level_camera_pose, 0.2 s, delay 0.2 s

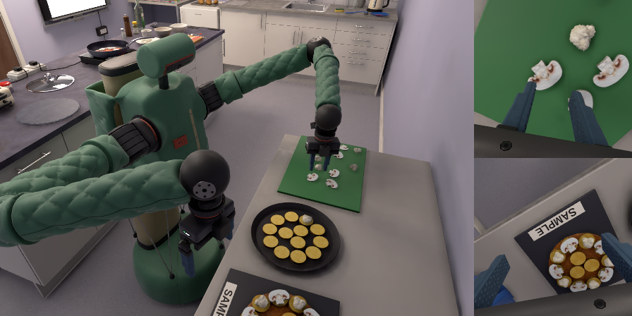R -54 552 431, 0 100 0, 61 0 79, 110. L 308 709 938, 0 100 0, 100 0 -3, 40. Camera 775, 0 58 81, 100 -1 0
R487638358500600500561500579110 L577677484500600500600500497040

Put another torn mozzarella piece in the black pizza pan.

L582679500500600501600500496040
